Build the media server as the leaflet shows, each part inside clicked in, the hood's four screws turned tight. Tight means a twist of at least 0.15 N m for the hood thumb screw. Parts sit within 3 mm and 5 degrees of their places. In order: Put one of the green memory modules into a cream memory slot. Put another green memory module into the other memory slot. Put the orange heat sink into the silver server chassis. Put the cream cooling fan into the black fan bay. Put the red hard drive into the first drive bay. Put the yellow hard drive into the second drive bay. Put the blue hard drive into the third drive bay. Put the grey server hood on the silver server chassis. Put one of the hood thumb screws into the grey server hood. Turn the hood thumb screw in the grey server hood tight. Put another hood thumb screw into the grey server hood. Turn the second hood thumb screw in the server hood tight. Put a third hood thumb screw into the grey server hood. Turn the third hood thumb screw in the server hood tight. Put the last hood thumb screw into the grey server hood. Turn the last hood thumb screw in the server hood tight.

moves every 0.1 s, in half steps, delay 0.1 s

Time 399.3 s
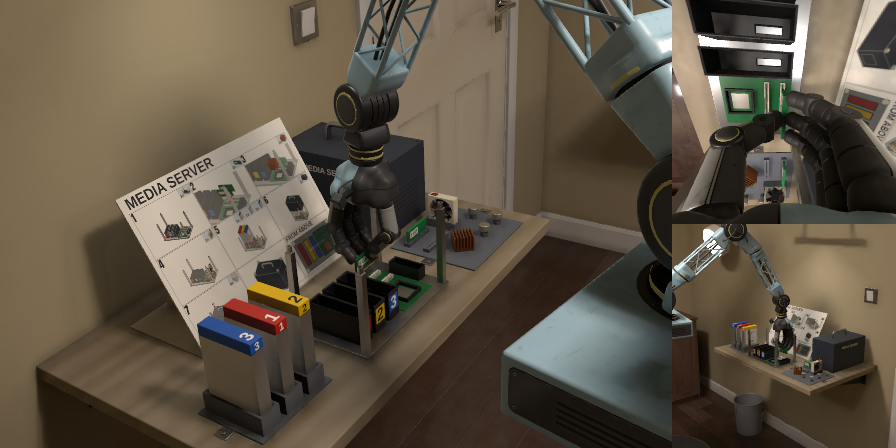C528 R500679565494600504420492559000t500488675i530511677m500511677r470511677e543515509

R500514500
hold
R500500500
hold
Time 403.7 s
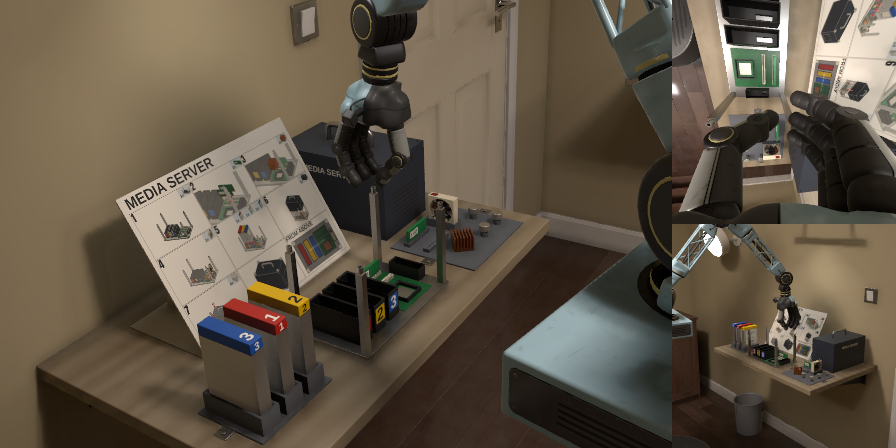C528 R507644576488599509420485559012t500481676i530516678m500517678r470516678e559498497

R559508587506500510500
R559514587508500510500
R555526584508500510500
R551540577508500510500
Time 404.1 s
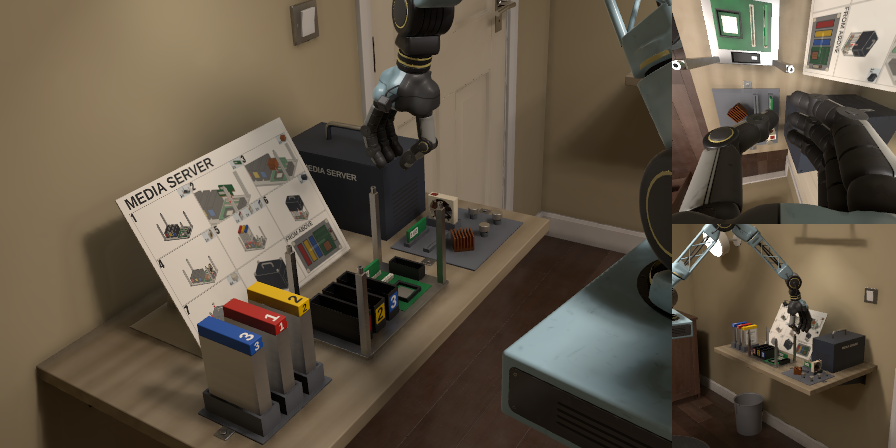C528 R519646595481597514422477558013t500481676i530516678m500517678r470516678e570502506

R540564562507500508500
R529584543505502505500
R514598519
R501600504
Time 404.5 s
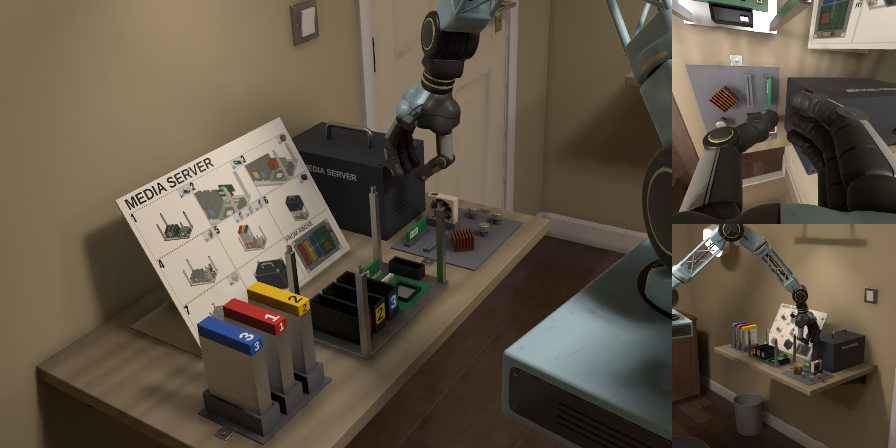C528 R528661607477596517423471557013t500481676i530516678m500517678r470516678e578512519

R498584498502500500500
R498562498
R500530498
R500510498
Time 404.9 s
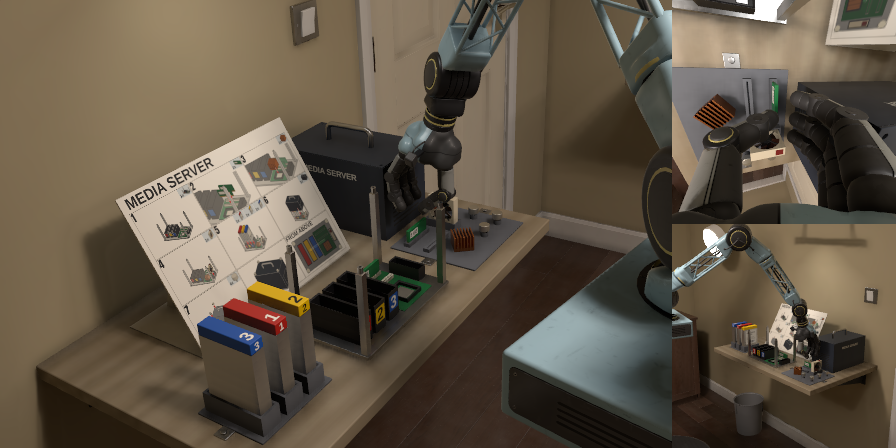C528 R527676607476596517423471557013t500481676i530516678m500517678r470516678e578523528

hold
hold
R500510500503500503500
R498524500505500507500
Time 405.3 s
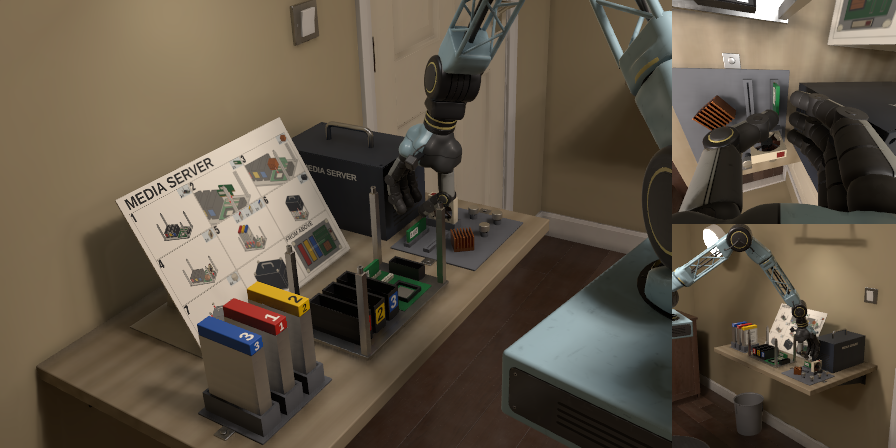C528 R527678607476595518423470557013t500481676i530516678m500517678r470516678e577523528

R500534498
R500540498
R498534500
R500524500
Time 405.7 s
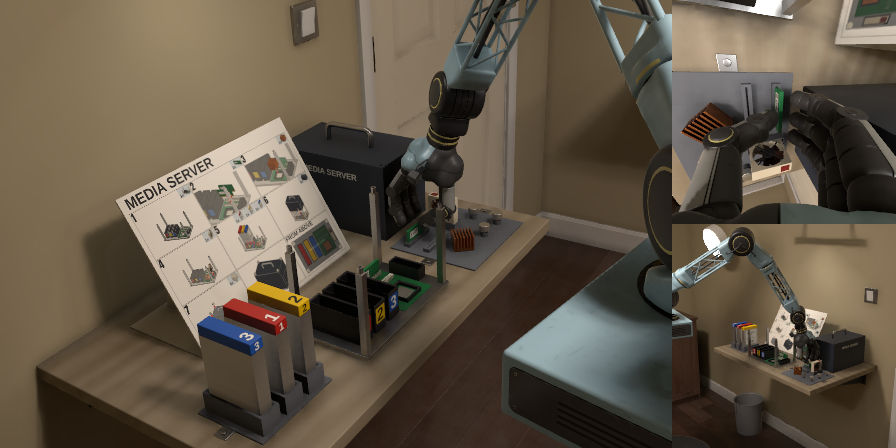C528 R527685607473594519424467556013t500481676i530516678m500517678r470516678e580528532

R502512500
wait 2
Rt500501500i500498500m500499500r500499500
R500498500t500504500i500495500m500496500r500496500
hold
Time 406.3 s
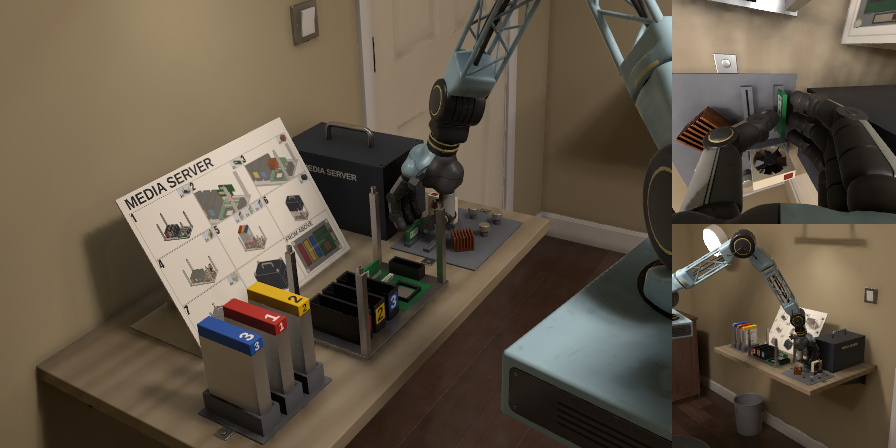C528 R527688607473594519424467556013t500481676i530516678m500517678r470516678e580530533

Rt500504500i500495500m500496500r500496500
Rt500504500i500495500m500495500r500496500
Rt500504500i500495500r500496500
Rt500499500i500500499m500495500r500501500
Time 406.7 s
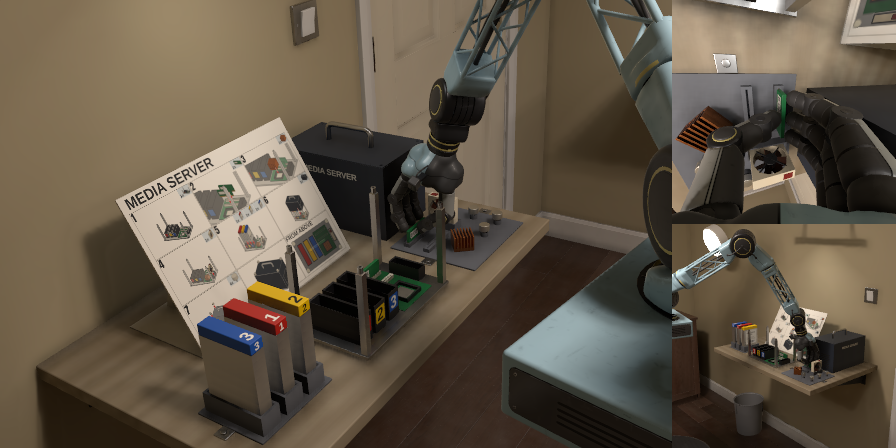C528 R527687607473594519424467556004t500484676i530511678m500512678r470512678e580530533

Rt500507497i500496498m500497499r500497499
Rt500522489i500488494m500489495r500489495
Rt500535479i500480491m500483491r500481491
Rt500538476i500478490m500480490r500479490
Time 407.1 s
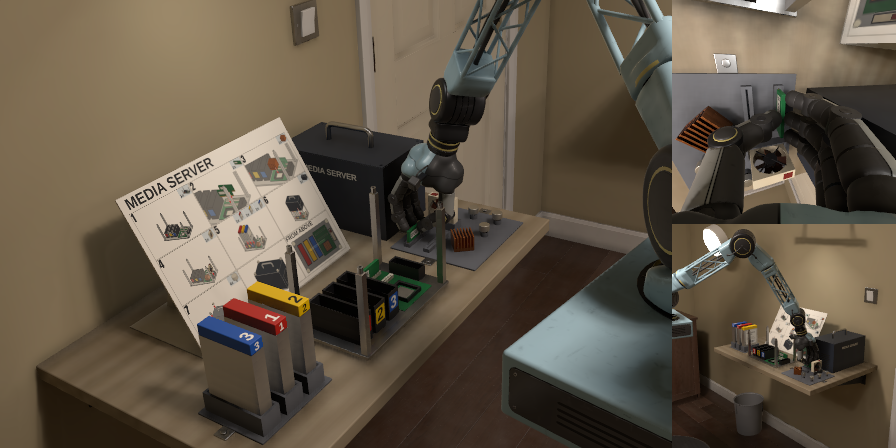C528 R527687607473594519424467556001t500486675i530510678m500510678r470511678e580530533

hold
Rt500536477m500480490
Ri500478489
R500496500
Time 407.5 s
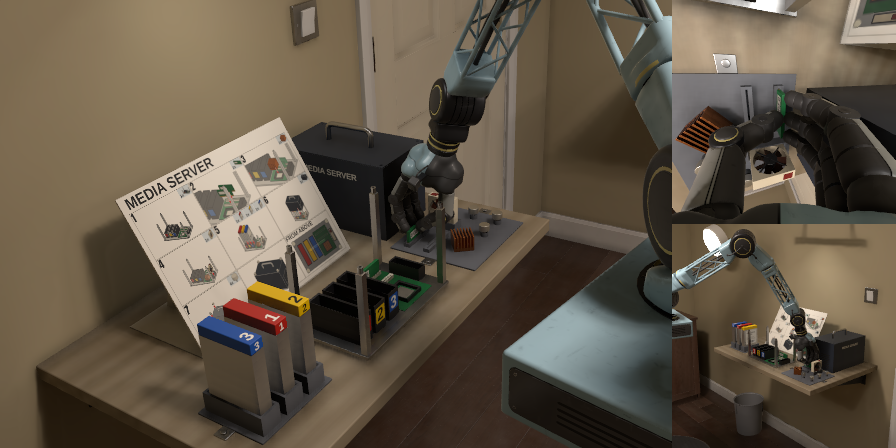C528 R527687607473594519424467556000t500487675i530509678m500509678r470510677e580530533

R500476500
R500452498
R499422494
R496404489
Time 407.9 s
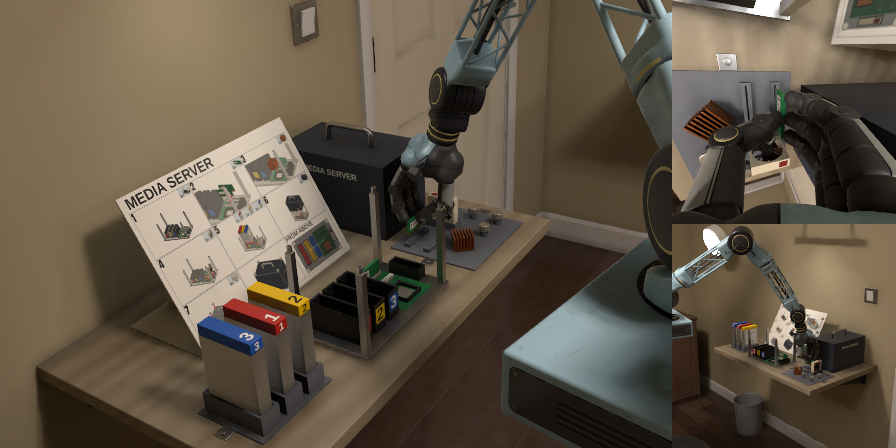C528 R527680607473594520424467556000t500487675i530509678m500509678r470510677e581527531

R490396481
R486400470
R479410455498498498500
R472420439
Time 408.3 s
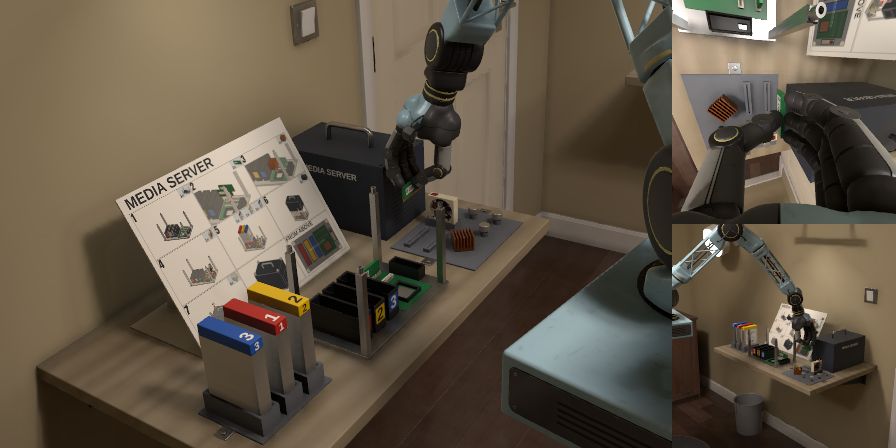C528 R525658602473594520424467556000t500487675i530509678m500509678r470510677e581512519

R464442422498500498500
R458466411
R455488406498500498500
R455504404497500497500
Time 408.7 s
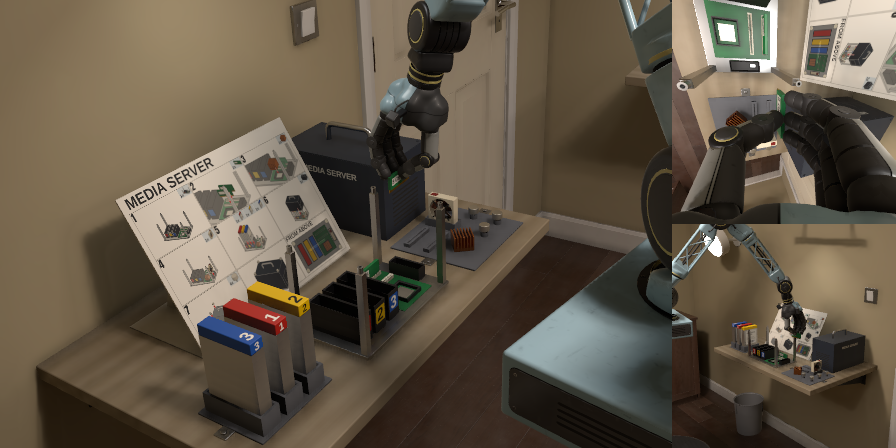C528 R517648584475595520424468556000t500487675i530509678m500509678r470510677e576499504

R457522405
R461540414
R471564434498500498500
R481586455
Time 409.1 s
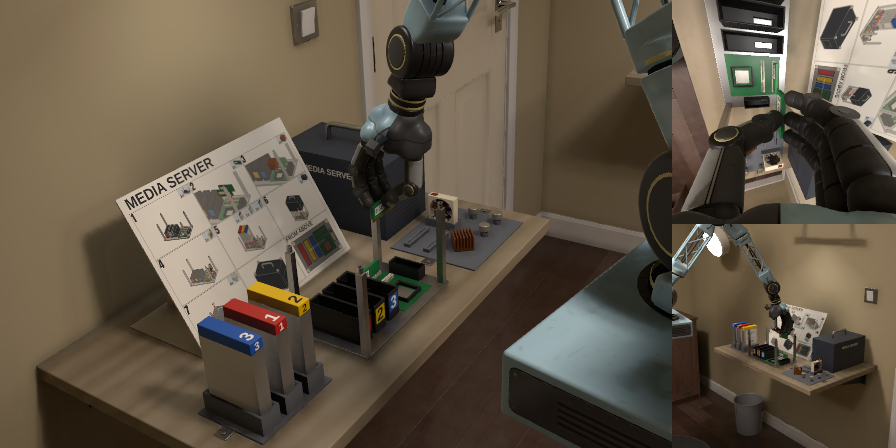C528 R509652566476595518424469557000t500487675i530509678m500509678r470510677e568496497

R491600477
R497600493
R500582500
R500558500
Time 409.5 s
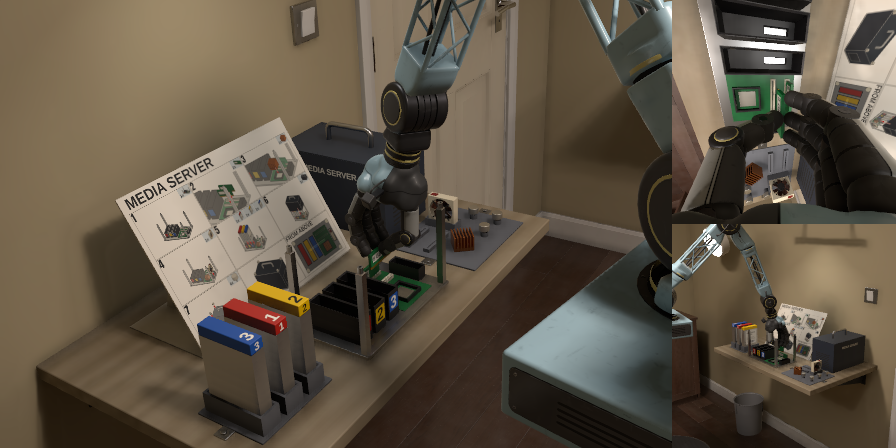C528 R506675560477596517423471557000t500487675i530509678m500509678r470510677e559505507

R500534500
R502522500
R500510500
hold
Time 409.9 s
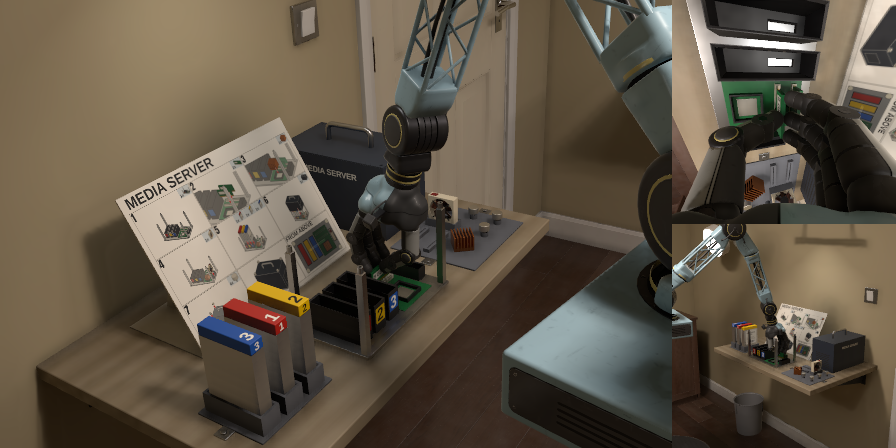C528 R506683561477596518423471557000t500487675i530509678m500509678r470510677e556512513

R500500498
hold
hold
R502500500502500502500
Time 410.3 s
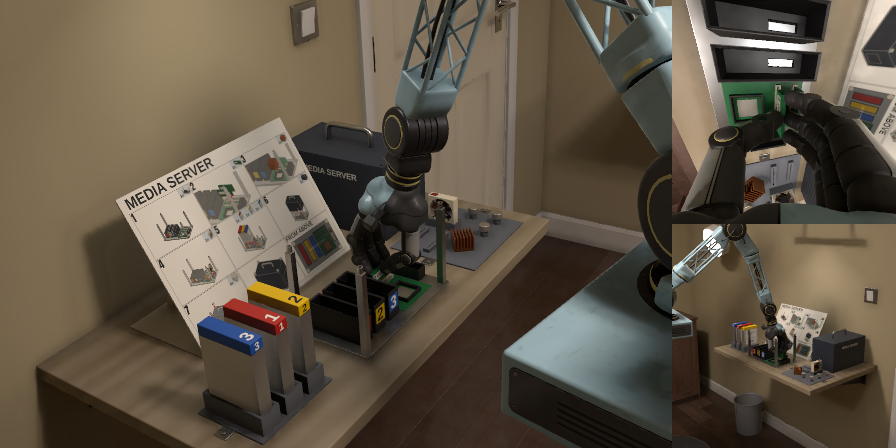C528 R506683560477596518423471557000t500487675i530509678m500509678r470510677e556512513

R502500500503502507500i500479490m500479489
R502502500502502509500
R500504498503502507500
R500504498505502507500
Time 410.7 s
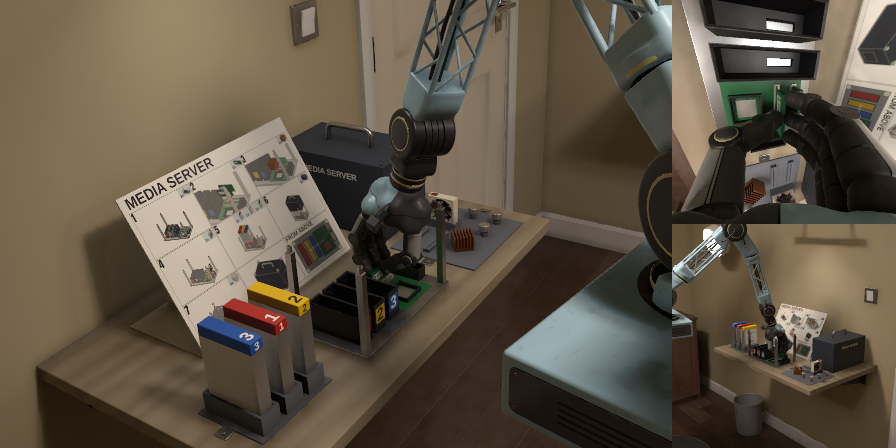C528 R506683561473594520425466557000t500487675i530509678m500509678r470510677e560513515

R500502498505502507500
R504506501
R500510500500500502500
hold
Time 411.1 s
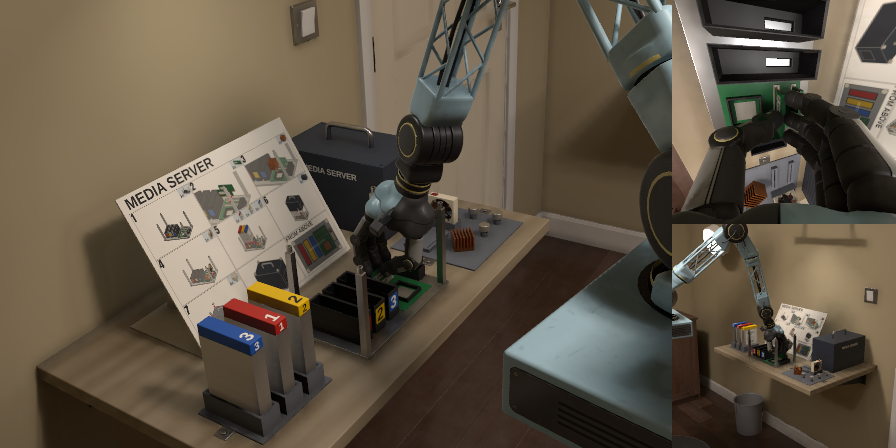C528 R506684560470593522427462557000t500487675i530509678m500509677r470510677e563514517

hold
R500512500
R502522500502500500500
R502528498502500502500
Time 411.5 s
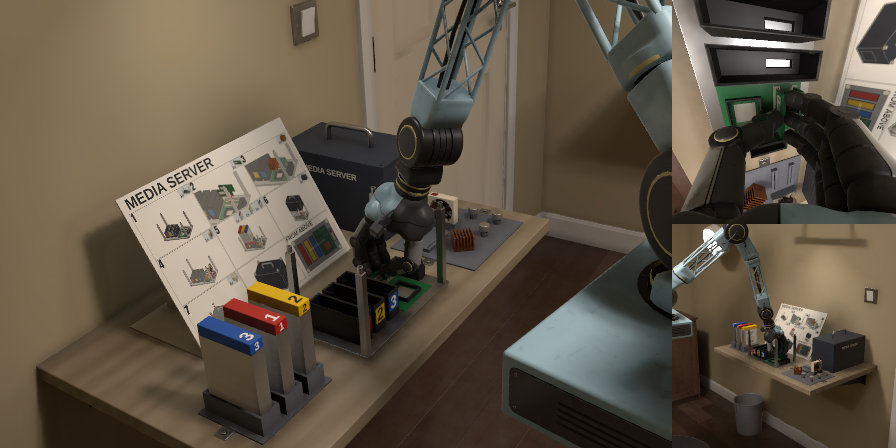C528 R506685561469592522427462557000t500488674i530509678m500510677r470510677e564515518

R500532498502500502500i500478489m500480490
R500530500
hold
hold
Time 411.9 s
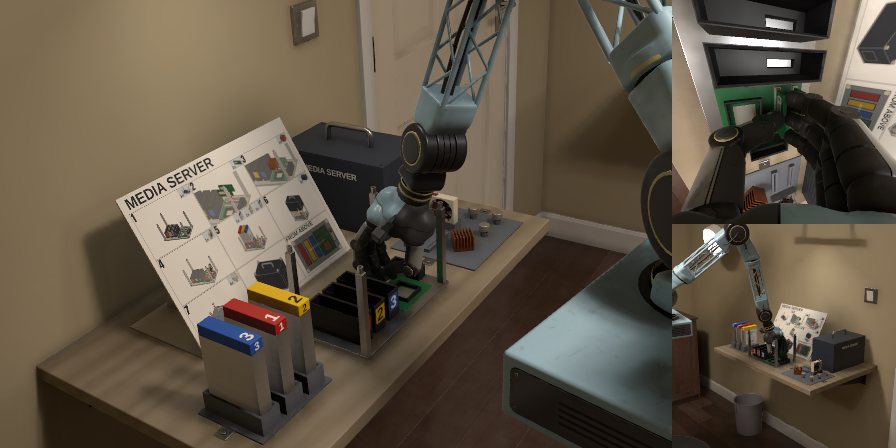C528 R506686561467591524428459556000t500489674i530510678m500511677r470511677e565517520

hold
R502510498
R502498498
R502496498
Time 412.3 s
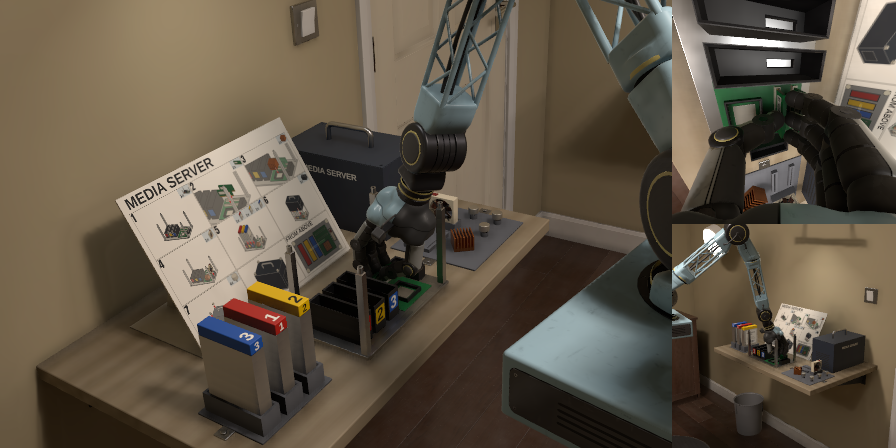C528 R506686561468592524428460556000t500489674i530510678m500511677r470511677e565516520

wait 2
R502498498t500519491i500488496m500489496r500489496
R504500499t500501500i500499500m500499500r500499500
R505500497t500499500i500501500m500501500r500501500
R505496497
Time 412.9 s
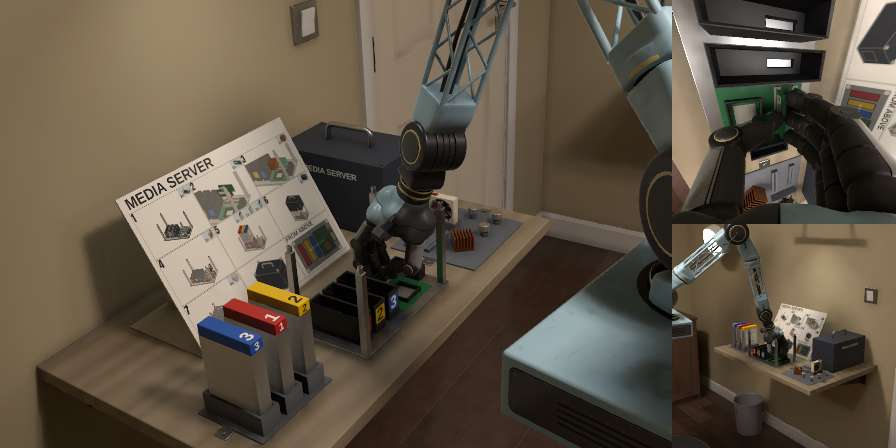C528 R506686560468592524428460556000t500488674i530510678m500511678r470511678e565516520

R502488498t500500499i500500499m500500499r500500499
R502476500t500499499i500500499m500500499r500500499
R500470500t500497500i500503500m500503500r500503500
R500472500t500496501i500505500m500504500r500504500
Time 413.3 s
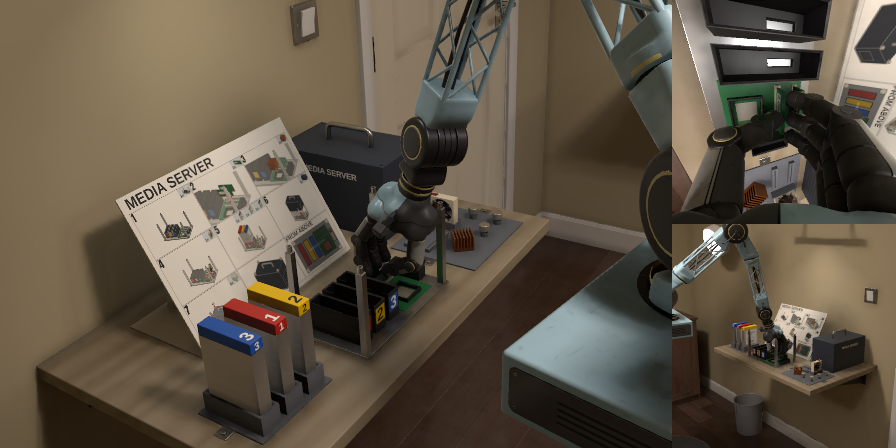C528 R507683560468592523428460556002t500487674i530511678m500512677r470512677e566514518

R500482500t500496501m500504500
Rt500497501i500503500m500503500r500502500
Rt500497501
hold
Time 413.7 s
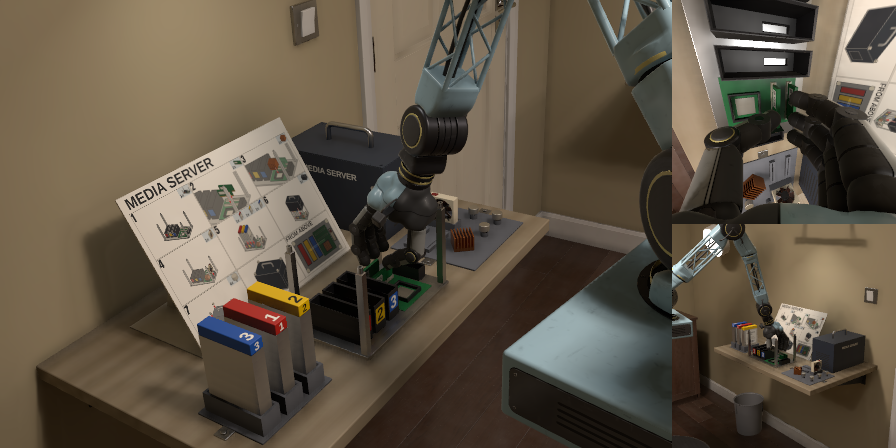C528 R507679560468592523428460556010t500483675i530516678m500517678r470516678e567511515

Rt500498501i500501500m500501501r500501501
Rt500489505i500516504m500511504r500517505
Rt500465508i500549506m500534507r500553506
Rt500446505i500581495m500557503r500584493
Rt500439498i500580483m500561497r500586477
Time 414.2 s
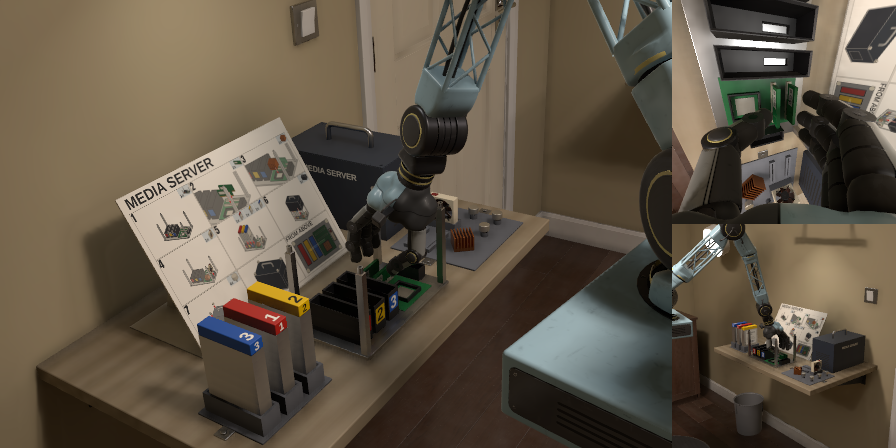C528 R507679560468592523428460556049t500464682i530546685m500537684r470548685e567511515

Ri500554480m500543493r500558475
Rt500472493i500526486r500528482
Rt500486495i500516489r500512490
Rt500493497i500512490
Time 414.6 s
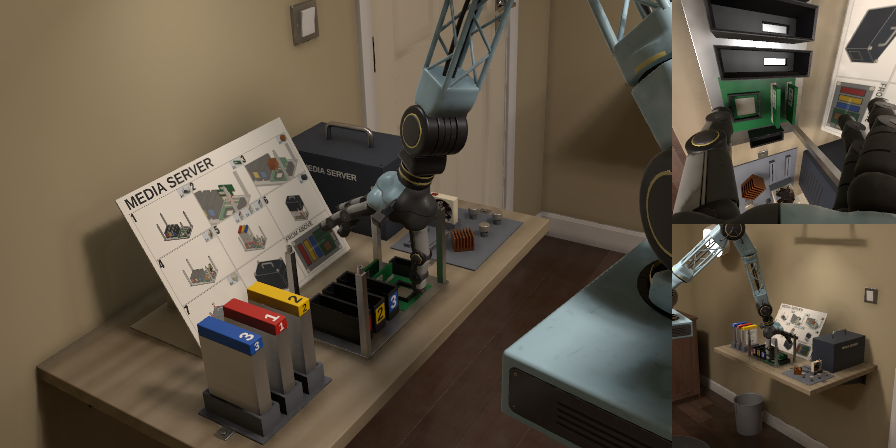C528 R507679560468592523428460556152t500412678i530614666m500589679r470620661e567511515

R500496500t500498498m500499500
R500476500t500503499m500495500
R500448500t500507499m500492500
R500420498t500509500m500490500
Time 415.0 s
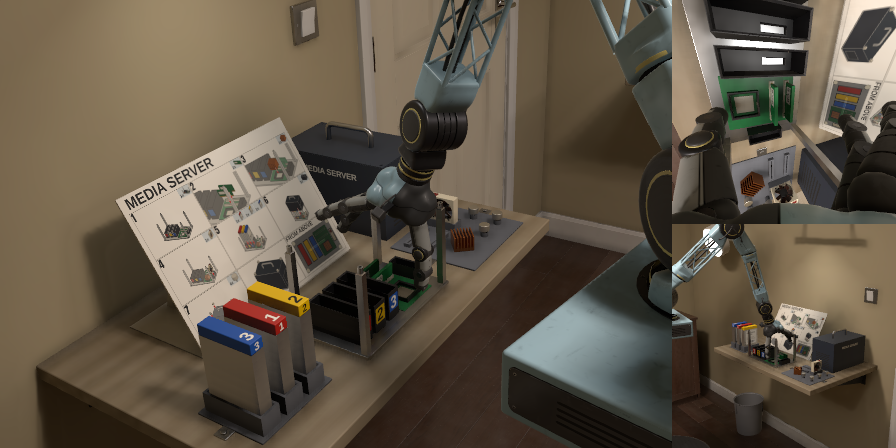C528 R507676560468592523428460556152t500411676i530624657m500586679r470619662e568509514

R502404500498502500500t500511499i500501500m500490499
R507408506491518502500t500509500m500489500
R515426514485538505500t500508500m500489500
R522458521478554507500t500506500m500489500
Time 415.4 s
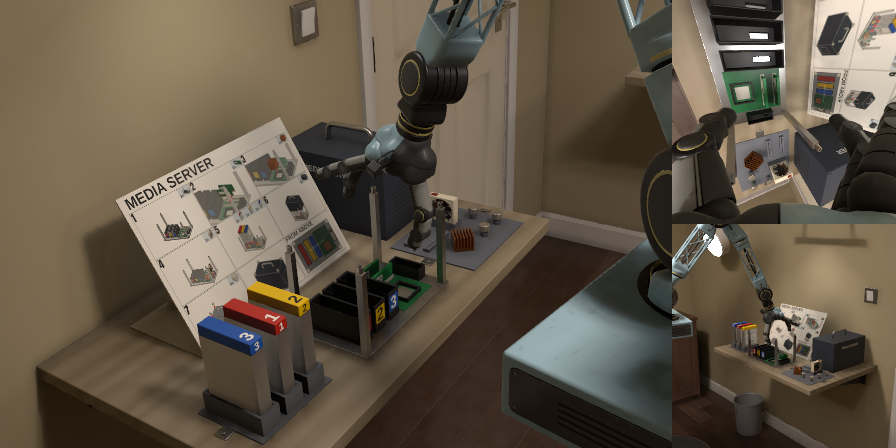C528 R508658560469592523431461561129t500422676i530626656m500575678r470619662e573497501

R525484524474564509500t500506500m500489500
R527500524474570509500t500507500m500489500
R527502524476572509500t500508499m500489500
R528500522476572507500t500508499m500488500
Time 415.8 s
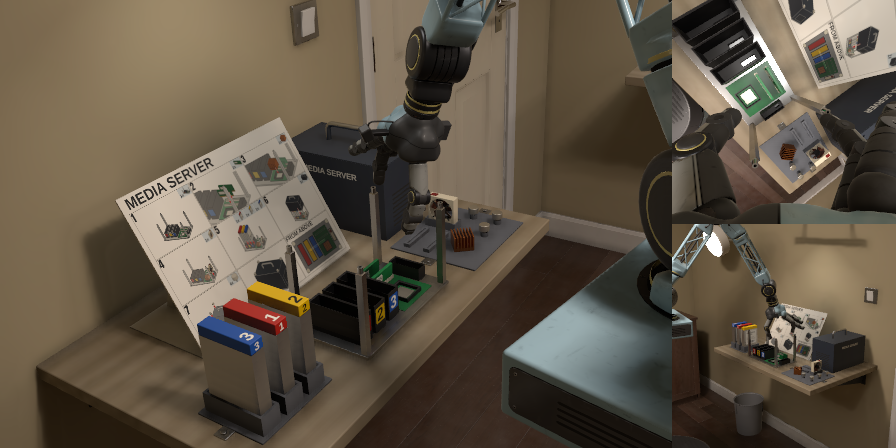C528 R514653566473594519477474594106t500430677i530625657m500560678r470619662e571494496

R530500523476570505500t500508500m500488500
R529500525478570506500t500509500m500488500
R529500525478572506500t500509500m500488500
R529500525479572504500t500510500m500495500
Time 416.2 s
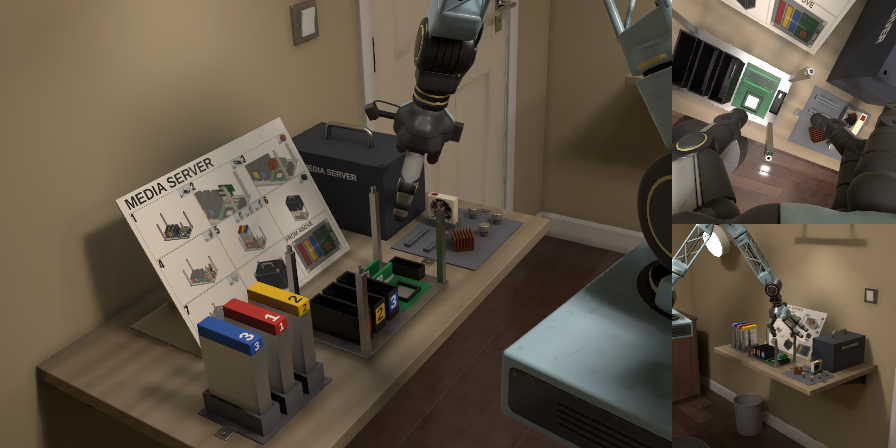C528 R521653571477596516531492595083t500439676i530625657m500546678r470619662e564495495

R528500522481572502500t500510500m500495500
R528500522481572502500t500509500m500496500
R530500523481572502500t500510500
R529500525483574502500t500511500
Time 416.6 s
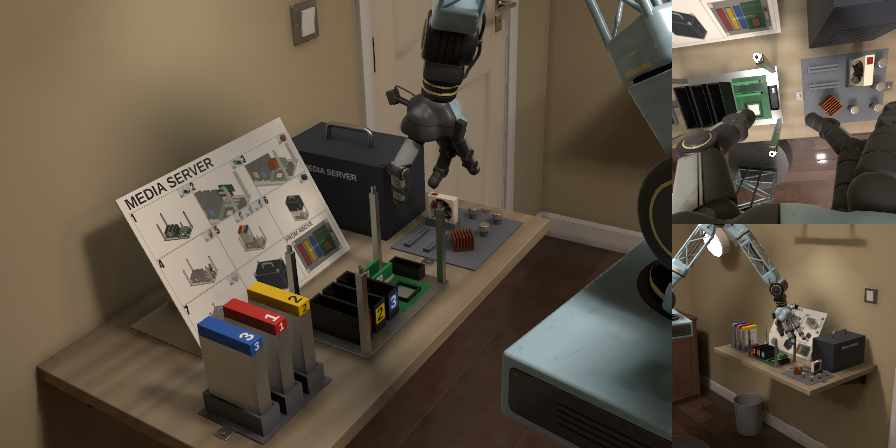C528 R527653576482598512577507564067t500449676i530625657m500539678r470619662e555497494

R527500524484574500500t500504500m500492499
R527500524486574499500t500516497i500497503m500474493r500502498
R527502524486574499500t500502500i500499500m500501500r500506495
R530502523486574499500t500503500m500504501r500506495
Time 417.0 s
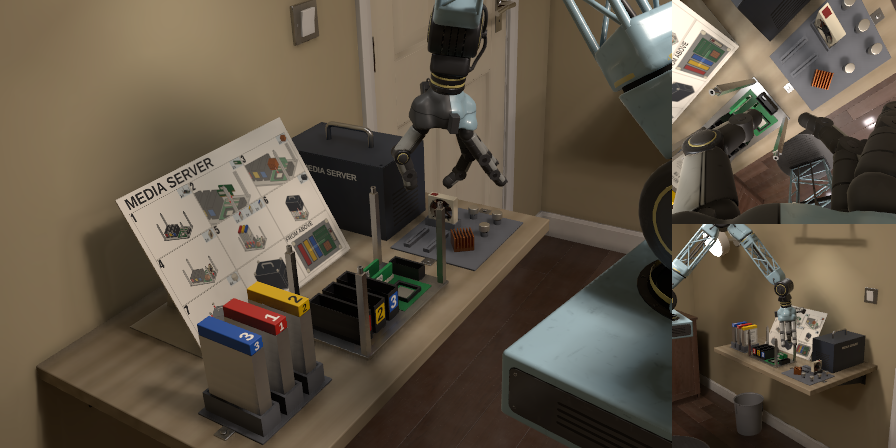C528 R533653581486599509599513511040t500461675i530624658m500524675r470618663e547501495

R530502523486574499500t500498501i500502498m500515503r500505496
R529504525488574497500r500503497
R527506524489574495500
R527508524491574496500
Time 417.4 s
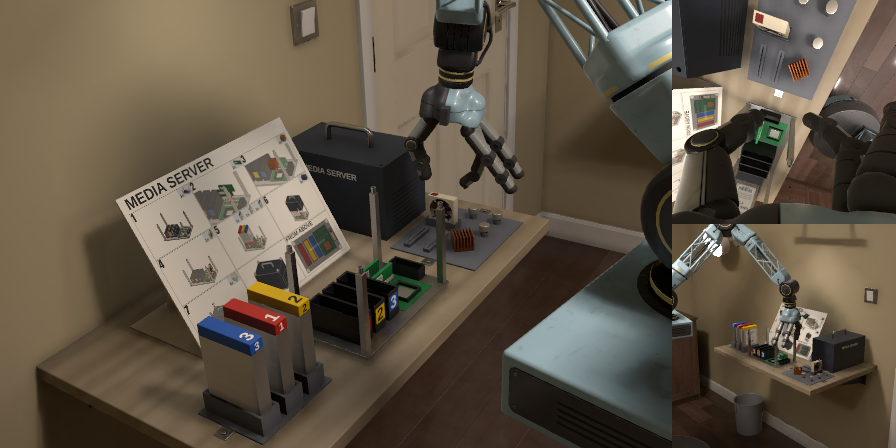C528 R540653586491599505589510455053t500460676i530625657m500537678r470623658e538507497

R530510523491574496500
R530512523491576494500
R529518525493576494500
R527528524493574494500
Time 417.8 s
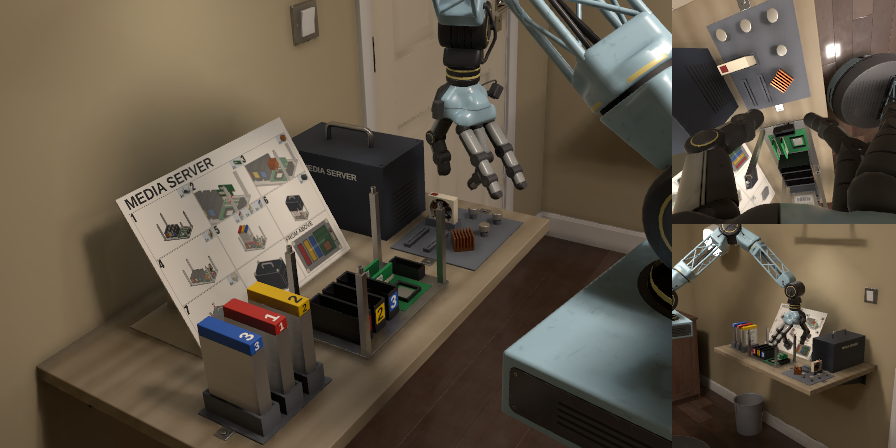C528 R546656591496600501550503413054t500460676i530625657m500538678r470625657e529516500

R528540522495570493500e459564528
R521568515497550495500e466568534
R510590508498528498500
R507586504
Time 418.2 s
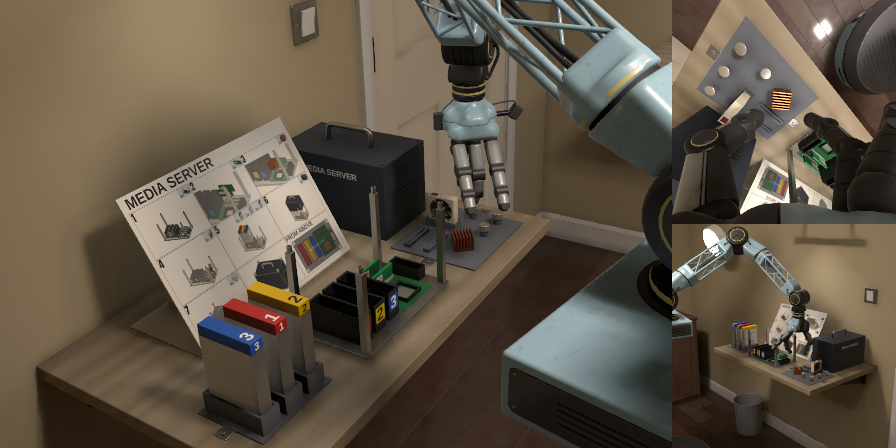C528 R551667595499600498508498400054t500460676i530625657m500538678r470625657e521529507

R502564500
R498534498
hold
hold
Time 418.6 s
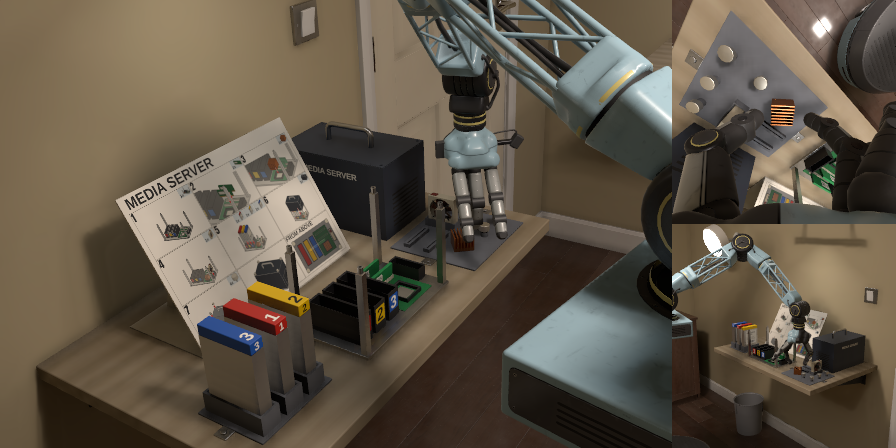C528 R552679595500600498505498400054t500460676i530625657m500538678r470625657e520538513

hold
R496522499500502500500t500501500m500499500
R494544501t500504499i500499501m500495499r500499501
R496548501t500501500i500500501m500499500r500501500
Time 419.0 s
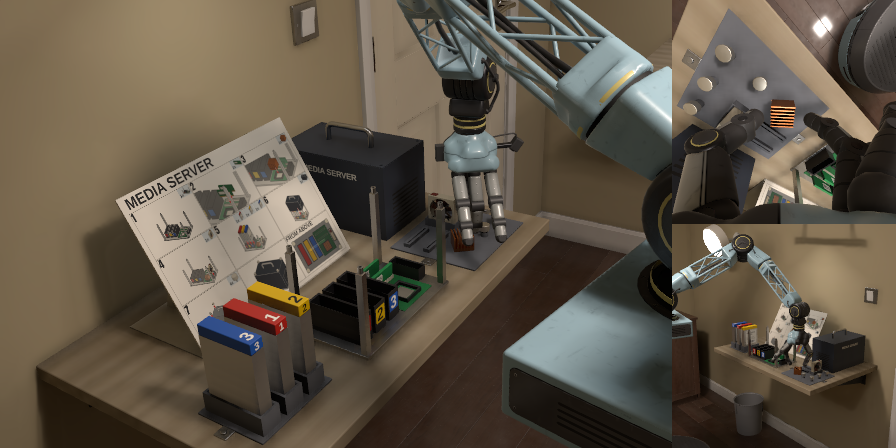C528 R551682595500600498504498400054t500460676i530625657m500538678r470625657e520539513

R500536502
R500518498
hold
hold
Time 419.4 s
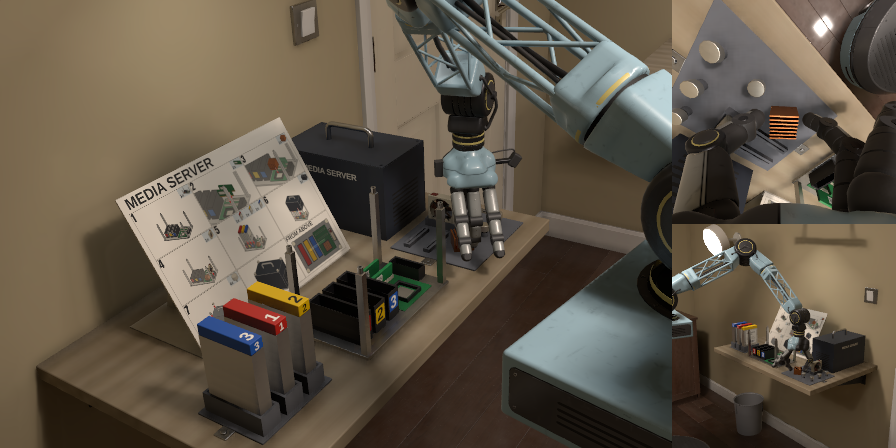C528 R551689596500600498504498400051t500461676i530624658m500536678r470625657e520544516

R500500500i500501499
Rt500502500m500499500
R500500500t500505500m500495500
hold
